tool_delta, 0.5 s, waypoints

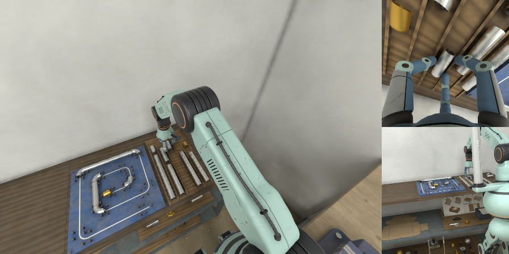R -138 699 544, 0 100 0, -89 0 -46, 42, tips 0 -29 146, 25 15 146, -25 14 147. Base. Camera 1528, 0 71 70, 100 0 0

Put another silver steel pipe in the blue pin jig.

R500500503500500500488t500501500i497498499m503498499 B500500500
